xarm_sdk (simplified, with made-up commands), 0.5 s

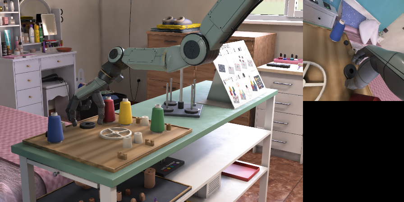R 741 69 33, 2 1 -100, 71 70 2, 72, tips 19 11 149, 31 101 150, 8 101 150, -13 48 80. Base. Camera -245 1083 464, 55 -80 -25, -82 -57 1
arm.set_servo_cartesian([740.9, 69.4, 32.8, 178.9, 0.2, 134.5])
arm.set_gripper_position(529)
arm.move_thumb(19.1, 10.5, 148.9)
arm.move_index(31.1, 101.3, 150.0)
arm.move_middle(8.4, 101.3, 149.7)
arm.move_ring(-13.3, 48.0, 79.8)
base.move(0.0, 0.0, 0.0)

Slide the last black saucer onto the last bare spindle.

arm.set_servo_cartesian([740.6, 70.1, 28.8, 178.8, 0.3, 134.4])
arm.set_gripper_position(515)
arm.move_thumb(19.1, 11.5, 148.9)
arm.move_index(31.1, 99.3, 150.0)
arm.move_middle(8.3, 99.3, 149.7)
arm.move_ring(-13.3, 48.2, 79.1)
